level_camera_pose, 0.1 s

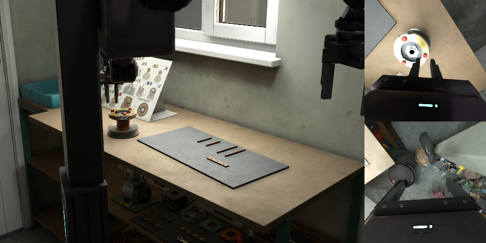R 315 239 858, 0 100 0, 33 0 -94, 110. L -293 520 1868, 0 100 0, -100 0 9, 26. Base. Camera 1466, 0 31 95, 100 0 0
R579560464500600500533500406110 L427630717500600500400500509026 B500500500

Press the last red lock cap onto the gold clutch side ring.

L427627721500600500400500509026
